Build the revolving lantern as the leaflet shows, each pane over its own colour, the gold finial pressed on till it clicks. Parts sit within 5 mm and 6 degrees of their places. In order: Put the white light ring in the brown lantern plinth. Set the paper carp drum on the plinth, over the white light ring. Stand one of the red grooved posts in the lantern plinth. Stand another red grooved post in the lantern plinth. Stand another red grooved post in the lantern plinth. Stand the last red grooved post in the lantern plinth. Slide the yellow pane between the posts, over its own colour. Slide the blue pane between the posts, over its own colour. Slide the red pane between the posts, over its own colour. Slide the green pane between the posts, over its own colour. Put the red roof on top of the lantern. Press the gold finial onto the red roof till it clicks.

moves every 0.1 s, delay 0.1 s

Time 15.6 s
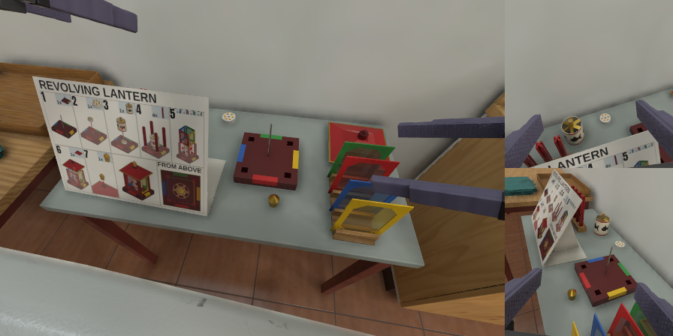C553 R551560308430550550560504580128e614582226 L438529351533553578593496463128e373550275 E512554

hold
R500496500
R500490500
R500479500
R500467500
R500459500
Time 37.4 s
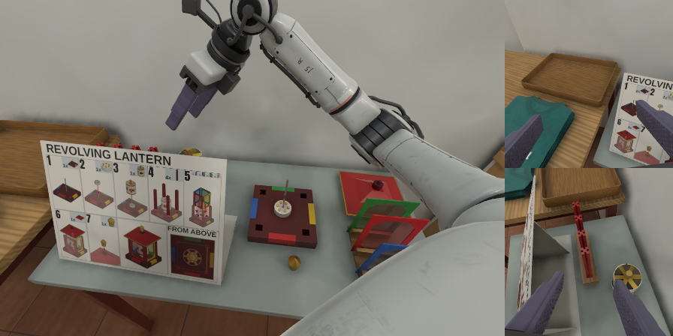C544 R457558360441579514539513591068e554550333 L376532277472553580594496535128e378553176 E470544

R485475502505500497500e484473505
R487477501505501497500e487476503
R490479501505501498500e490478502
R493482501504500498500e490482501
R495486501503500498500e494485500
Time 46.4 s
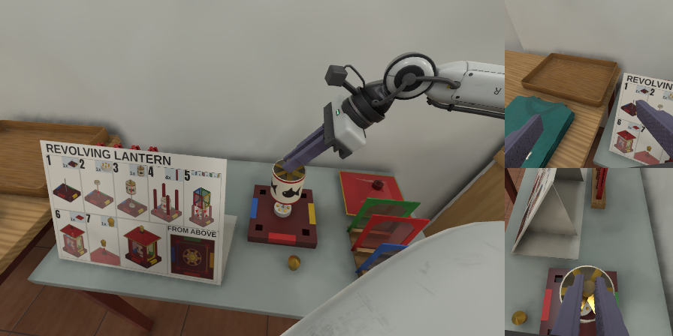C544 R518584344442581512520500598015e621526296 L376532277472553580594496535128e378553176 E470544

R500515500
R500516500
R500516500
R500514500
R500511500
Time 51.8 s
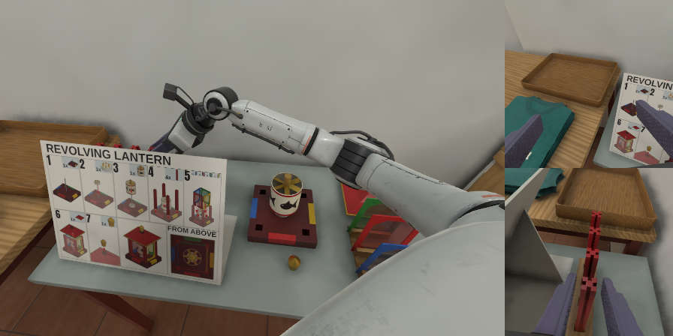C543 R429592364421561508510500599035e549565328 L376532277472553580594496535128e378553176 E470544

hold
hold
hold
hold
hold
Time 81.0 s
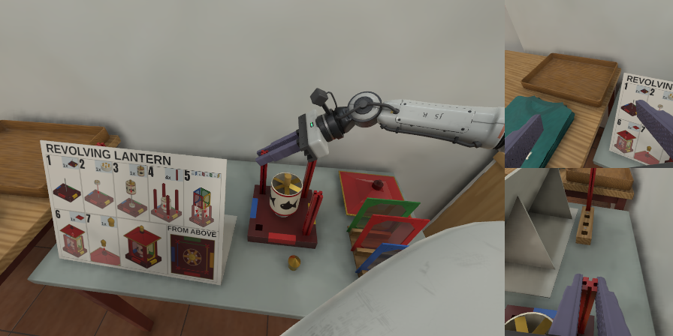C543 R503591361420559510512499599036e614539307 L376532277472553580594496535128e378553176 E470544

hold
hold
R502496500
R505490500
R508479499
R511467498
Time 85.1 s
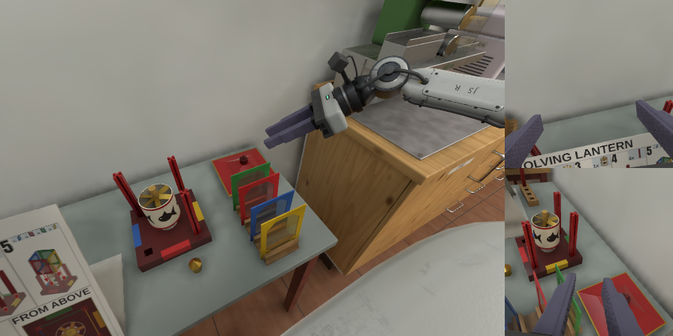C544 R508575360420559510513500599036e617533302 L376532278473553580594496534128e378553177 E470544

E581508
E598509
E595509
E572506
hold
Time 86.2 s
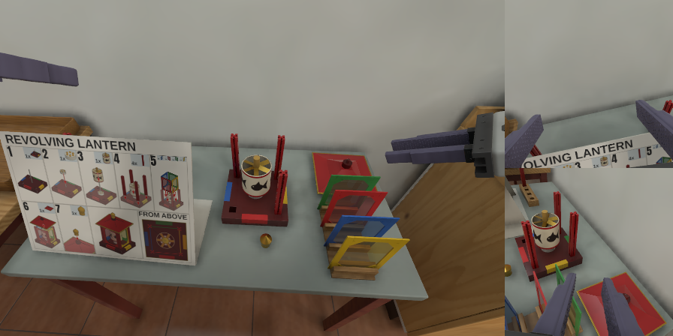C546 R572574339436559549561500579036e637532234 L416531334517553583598496483128e367552246 E500547

L495504503498500500460
L488510507495499501460
L479519514491499502460
L472525519489498502500
L467529521487498502460
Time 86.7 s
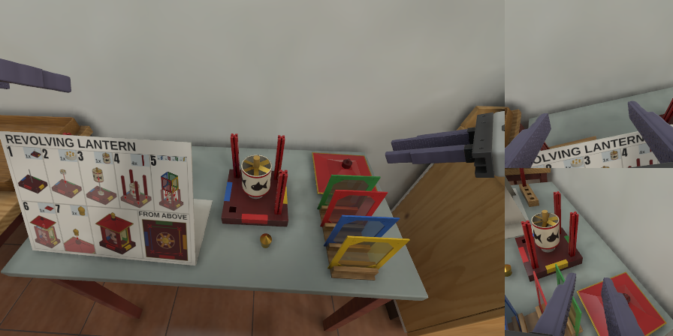C546 R572574339436559549561499579036e637532234 L408538340514563576599496484088e366550246 E500547

L465530521486498502460
L464530522485497503469
L464530522485497503500
L465530522486497503500
L465531521486497503500
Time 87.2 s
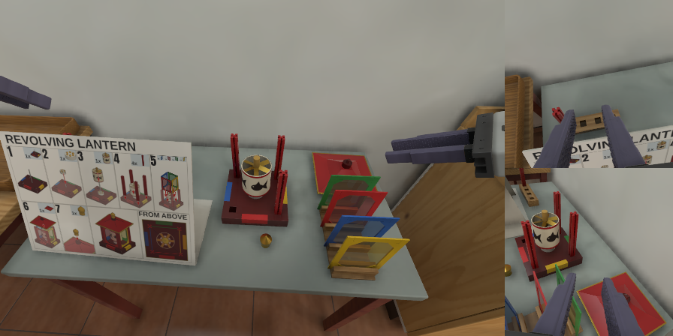C546 R572574339436559549561499579036e637532234 L388555351509582557599497490037e369548257 E500547

L468534519485497503500
L472538516485498503500
L479542511485498503500
L486543506486497503500
L493533502490498503500
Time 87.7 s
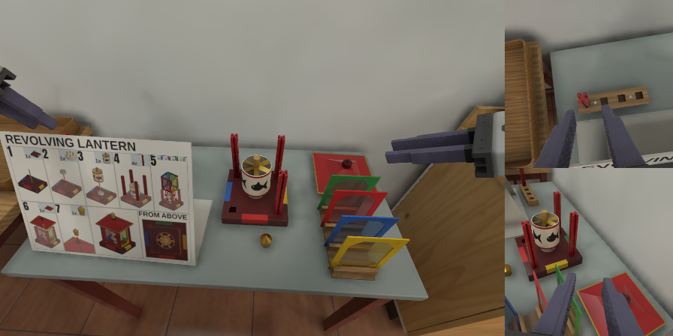C546 R572574339436559549561499579036e637532234 L375576358504595531600498494037e377547271 E500547

L497520500494499502500
L500510499
L500504500499499501500
hold
hold
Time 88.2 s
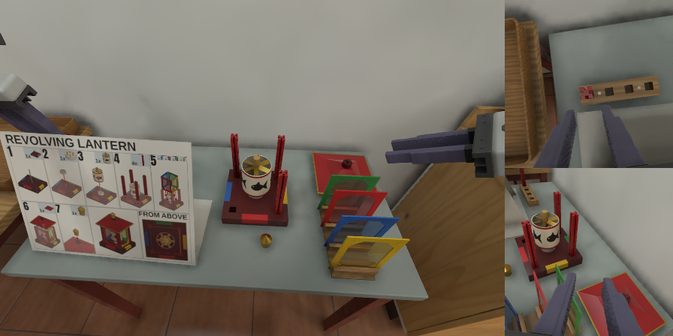C546 R572574339436559549561499579036e637532234 L374582358501597525600500496037e379548273 E500547

hold
L500504503
L501510506
L501516510501501500500
L501519512
L500518511
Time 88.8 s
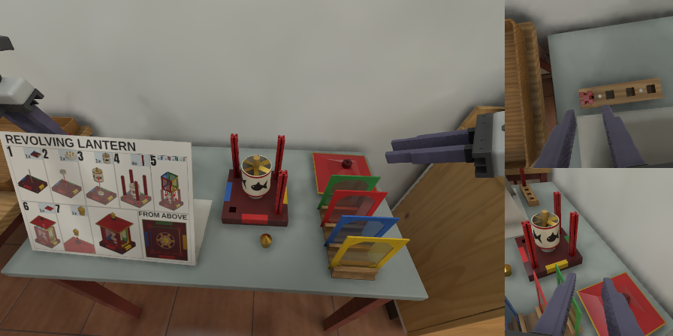C546 R572574339436559549561500579036e637532234 L375587362501597526600500495037e381549274 E500547

L500515509
L500512507
L500509505
L501505502
hold
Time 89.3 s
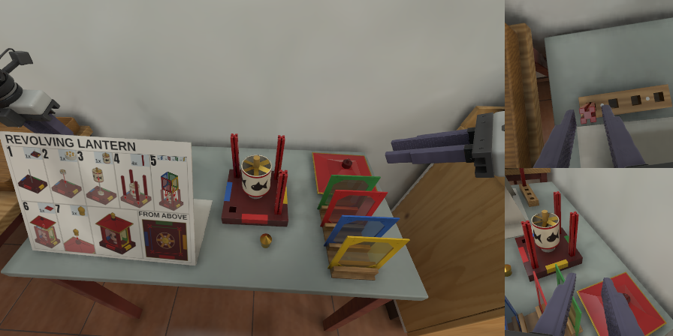C546 R572574339436559549561500579036e637532234 L375594365501596526600500495037e383551276 E500547

L500500500
L500500500500500500472
L500500500
hold
hold
hold
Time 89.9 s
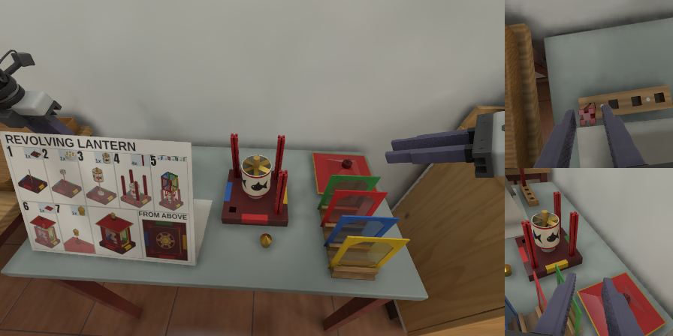C546 R572574339436559549561500579036e637532234 L375594365501596526600500495022e383551276 E500547

hold
L500499500
L500493500e502500502
L500486500
L500479500
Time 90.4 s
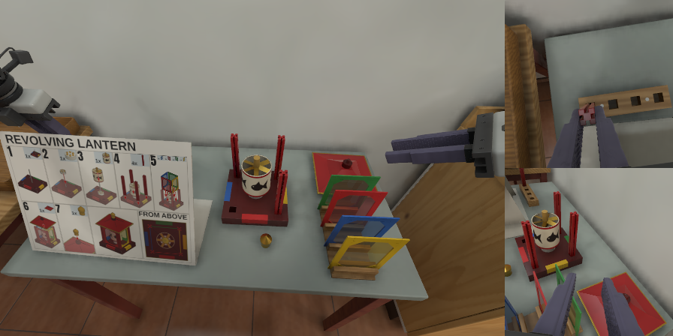C546 R572574339436559549561500579036e637532234 L375591365501596526600500495017e383550277 E500547

L500475500
L500477500
L500483500
L500491500
hold
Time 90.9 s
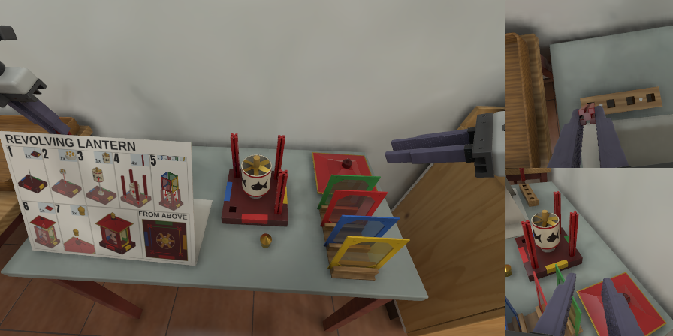C546 R572574339436559549561499579036e637532234 L375581365501596526600500495017e384545279 E500547

hold
hold
L508500501
L518499504
L532498507
L544497509
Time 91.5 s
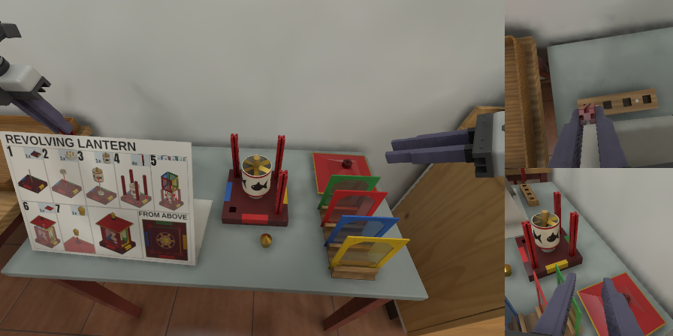C546 R572574339436559549561499579036e637532234 L380581367501596526600500495017e385546281 E500547

L551496510
L553496511
L553497510e524504518
L553497510
L553496511500500499500
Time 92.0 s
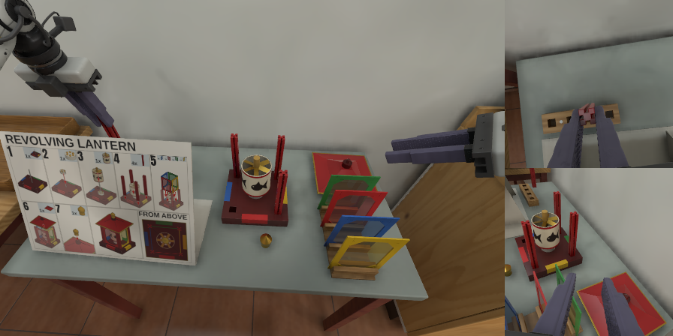C546 R572574339436559549561499579036e637532234 L408579372501596526600500495017e397548290 E500547

L553496511
L553496511
L553496511
L554496510
L553496508
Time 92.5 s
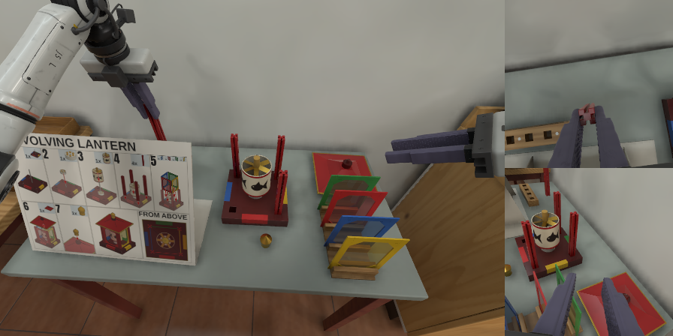C546 R572574339436559549561499579036e637532234 L437577378502597526600500495017e414545299 E500547

L553496501
L552496492e522496506
L547496479e510496504
L541496469e497493501
L534496460e486491498
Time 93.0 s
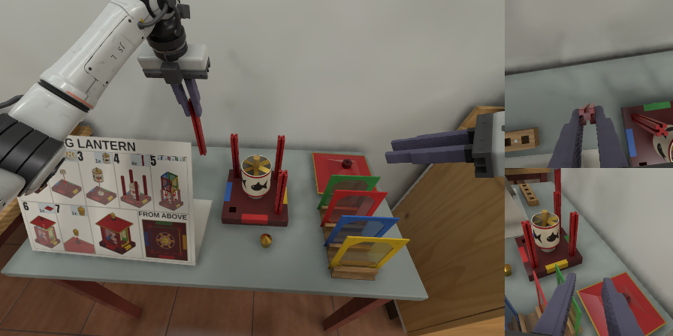C546 R572574339436559549561500579036e637532234 L465575374501596527600500495017e422542302 E500547

L527497453e482489497
L522498450e483487497
L520498449e485484497
L520498449e489478498
Re500500499 L519500451e492475498
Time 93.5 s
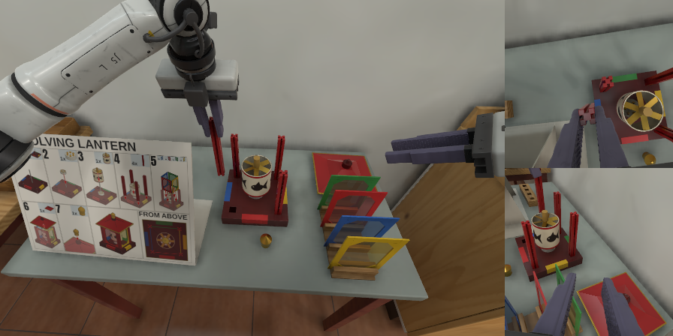C546 R572574339436559549561500579036e637532234 L479573349501596527600500495017e414534300 E500547

L515514461e495480498
L509527473e494497498
L504528487e497507499
L501520496
L500511499
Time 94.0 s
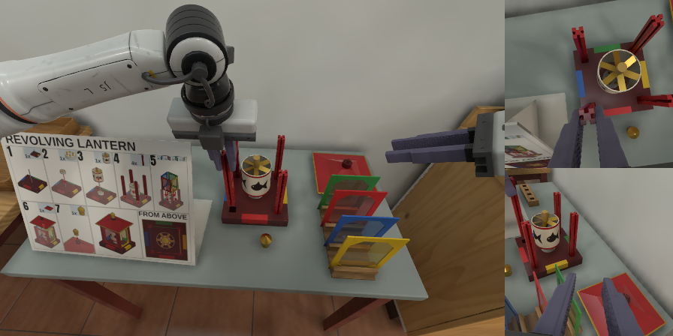C546 R572574339436559549561499579036e637532234 L485583334502596526600500495017e412531299 E500547

L500504500
L500501501500499500500
hold
L500500500
hold
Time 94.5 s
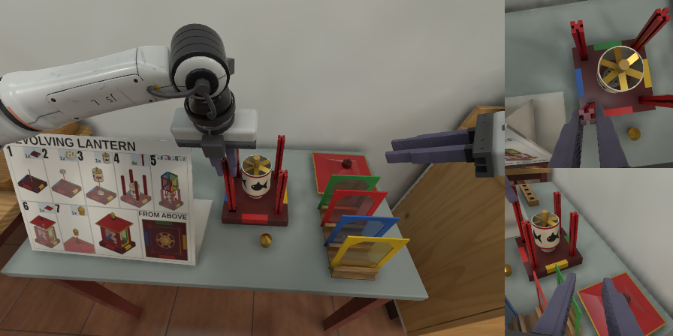C546 R572574339436559549561500579036e637532234 L485585334502596526600500496017e412532299 E500547

L500500500
L500503500
L500507500499501500500
L500508500
L500508501
L500510500
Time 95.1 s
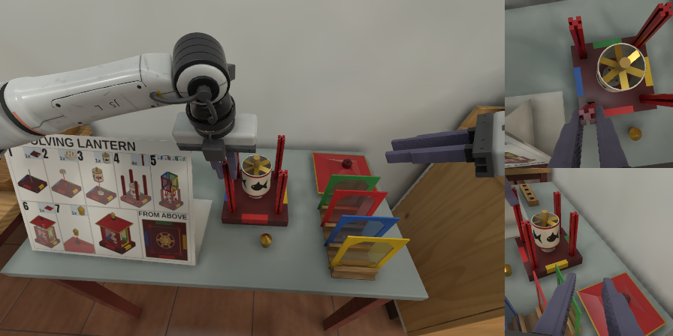C546 R572574339436559549561500579036e637532234 L485588334502597525600500495017e411534299 E500547

L500513500
L500513500
L500510500
L500505499
L500502499
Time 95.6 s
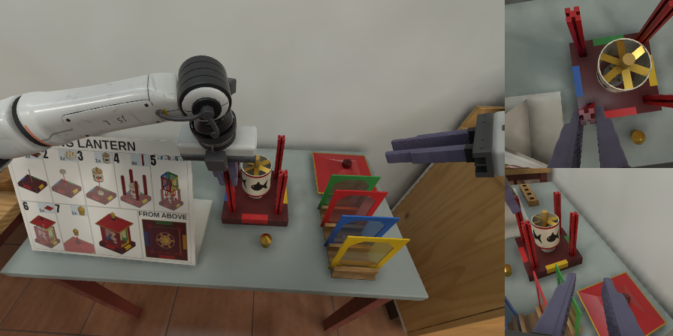C546 R572574339436559549561500579036e637532234 L485593334502597526600500495017e411536299 E500547

hold
hold
L500500500500500500519
hold
hold
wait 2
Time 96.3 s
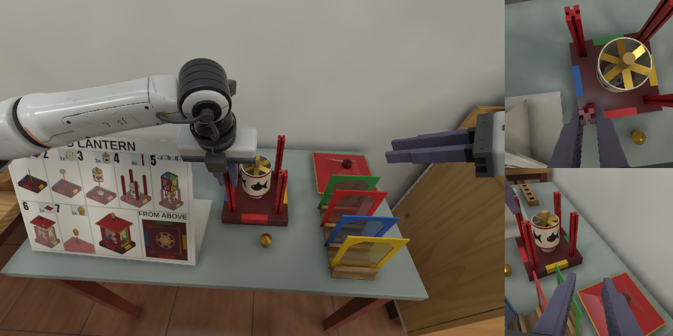C546 R572574339436559549561500579036e637532234 L485593334502597526600500495017e411536299 E500547

hold
hold
hold
L500499500
L500492499
L500482498500500500488
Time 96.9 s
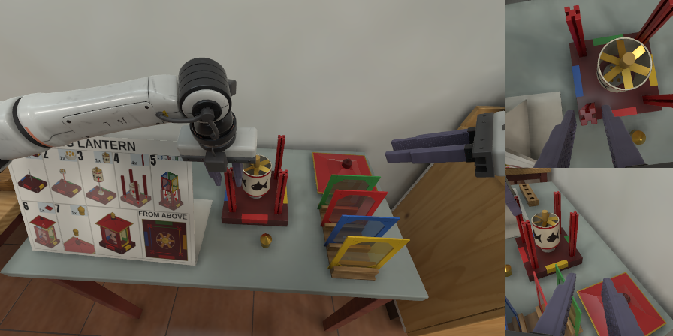C546 R572574339436559549561500579036e637532234 L485593334502597526600500495036e411536299 E500547

L500471497501503500500
L501464496502506498500
L504467497503511496500
L509475497504515495500
L517487494505517495500
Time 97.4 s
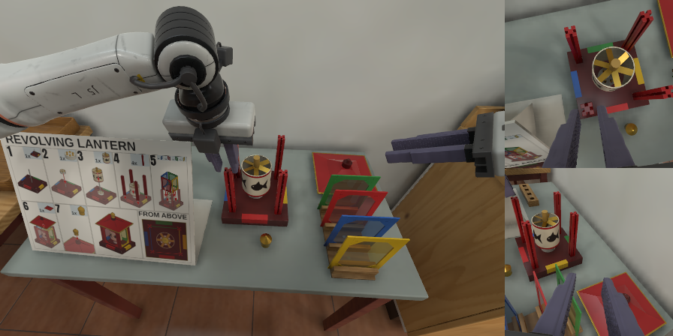C546 R572574339436559549561499579036e637532234 L486577332509595529598496482024e408530298 E500547

L525497491505517494500
L529503488505517494500
L530504487505517494500
L531505486505517494500
L531505486505517494500
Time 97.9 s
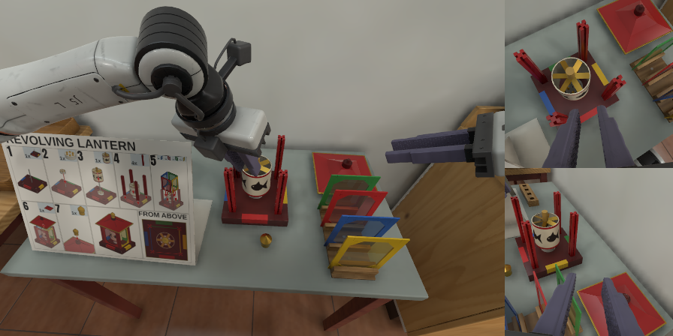C546 R572574339436559549561500579036e637532234 L500576326529590532587490451024e409534298 E500547

L530505486505517494500
L530504486505517494500
L530505485505517494500
L530505485504517494500
L530505485504516494500
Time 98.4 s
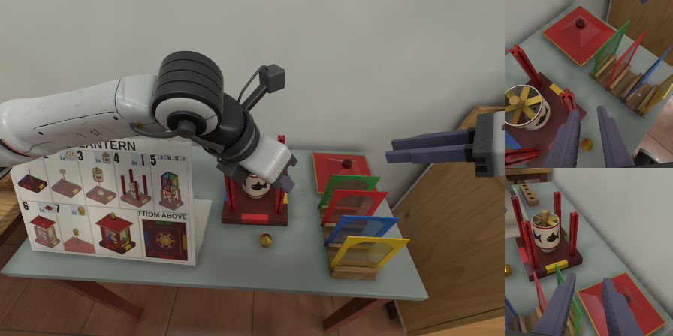C546 R572574339436559549561499579036e637532234 L517579319548583528565487425024e412540299 E500547

L530504485505516494500
L529504485506517494500e508509501
L529504485505517494500e508509501
L529504485505517494500e510510501
L529505484505517494500
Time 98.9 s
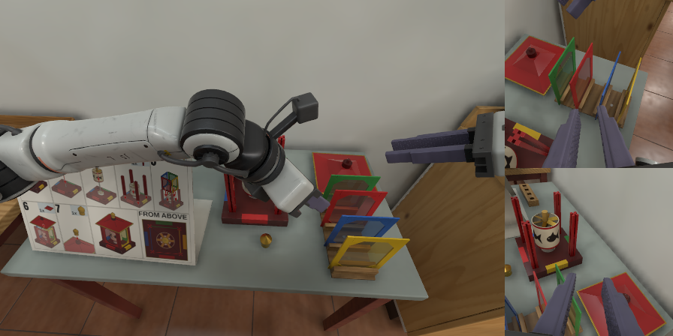C546 R572574339436559549561499579036e637532234 L533581311564575518537490408024e417546300 E500547

L529505484505517494500
L529504484505517494500
L528504484505516494500
L526504485504515494500
L518503489503511496500
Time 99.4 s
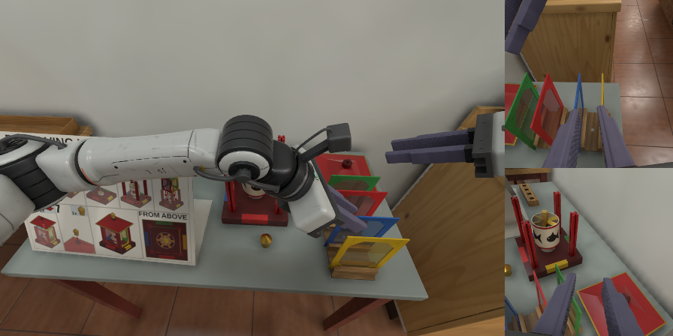C546 R572574339436559549561500579036e637532234 L549584302574567502506497400024e425552300 E500547

L511501494502507498500
L506500497501504499500
L502501498
L500501500500500499500
L500500500
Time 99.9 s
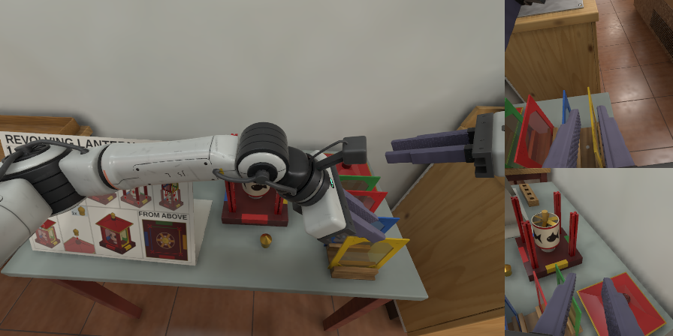C546 R572574339436559549561500579036e637532234 L554585299577564497496499400024e428553300 E500547

L500500500500500500500
hold
hold
L503504500
L506509499
L510515498499501500500
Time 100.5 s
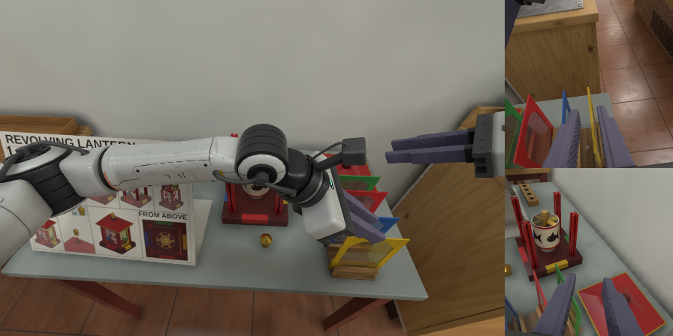C546 R572574339436559549561499579036e637532234 L555586299577564497496499400024e429554300 E500547

L512518498498501500500
L511518499
L509515499
L507511499
L505509500
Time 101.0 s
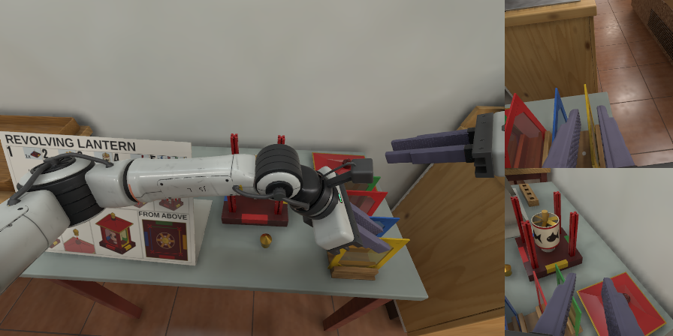C546 R572574339436559549561499579036e637532234 L560594298577564495495498400024e434559299 E500547

L502506500
hold
hold
L500500500500500500476
hold
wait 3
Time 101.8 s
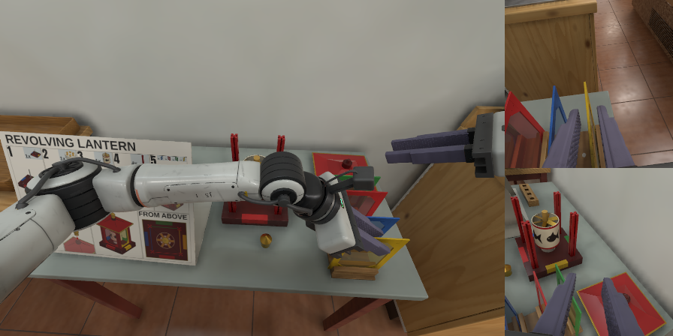C546 R572574339436559549561500579036e637532234 L561597298577564495495498400024e434559299 E500547

hold
hold
hold
L500499500
L500493500
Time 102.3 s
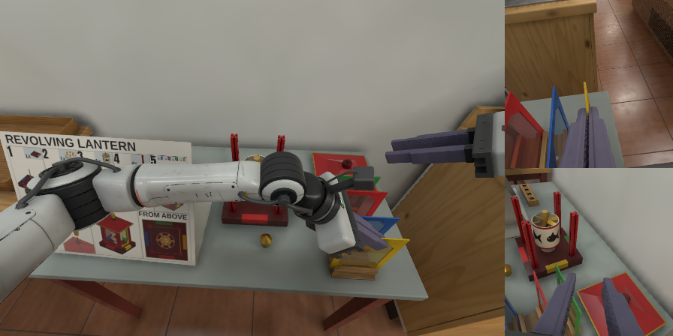C546 R572574339436559549561500579036e637532234 L561596298577564495495497400002e434559299 E500547

L500486501
L500479501
L500475501
L500477500
L500483500
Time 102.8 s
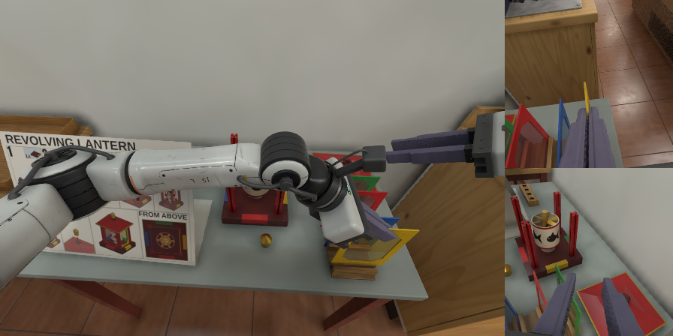C546 R572574339436559549561500579036e637532234 L561586299577564495495498400002e435554301 E500547

L501490501
L500497500
hold
hold
L500492500
L500482500
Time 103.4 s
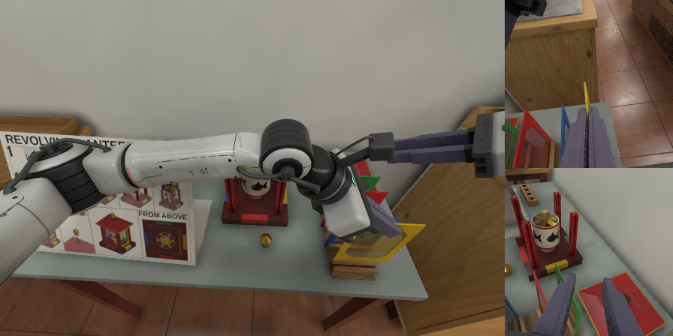C546 R572574339436559549561500579036e637532234 L561583299577564495495498400002e435552301 E500547

L500467500
L500455500
L498448501e503468506
L495448503
L489453507500498500500
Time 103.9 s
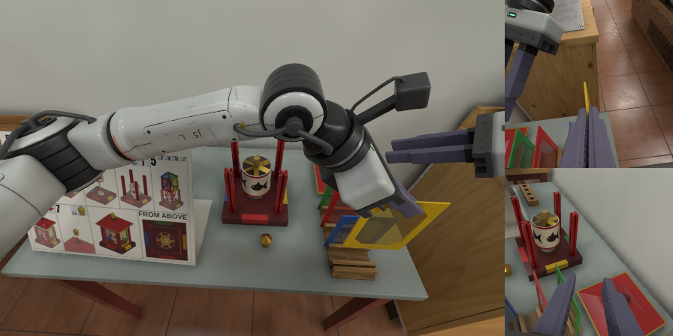C546 R572574339436559549561500579036e637532234 L560561299577564495495498400002e437538304 E500547

L483461511500495500500
L483473512500490499500
L485483512500485499500
L485490512500482500500
L483492514500481501500
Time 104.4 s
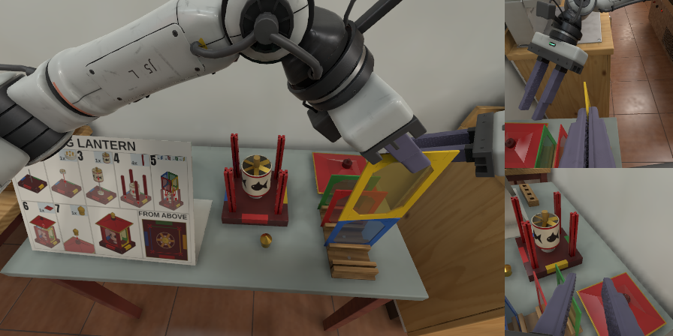C546 R572574339436559549561500579036e637532234 L552545305577564509513498401002e430528304 E500547

L481494515500482500500
L479495515501482500500
L477497516501482501500
L476498516500481501500
L475499517500481500500
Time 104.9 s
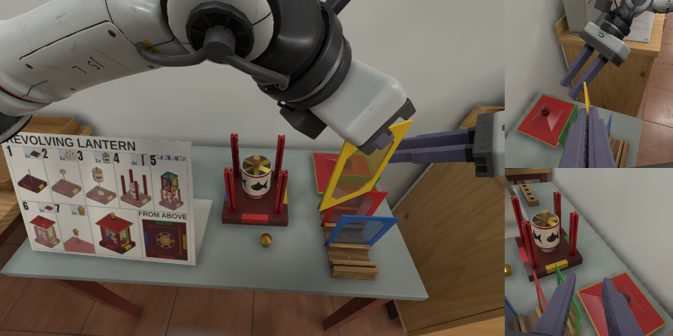C546 R572574339436559549561500579036e637532234 L541542313569564535546499411002e423522302 E500547

L475499516500482500500
L475499516500482501500
L474499516500482501500
L474499516500481500500
L474499516500481500500
